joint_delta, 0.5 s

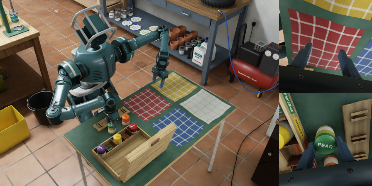R joints 82 48 -80 118 -92 96 -20, 389 -169 75, -1 1 -100, -100 0 1, 45. L joints 129 75 -123 127 -72 78 -42, 346 265 121, 0 -21 -98, 100 0 0, 60. Torso joints 265. Base. Camera 1367 -840 1333, -56 51 -65, 68 73 0

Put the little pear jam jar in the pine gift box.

R581488532480587561506490 L500500500500501501500500 B500500500
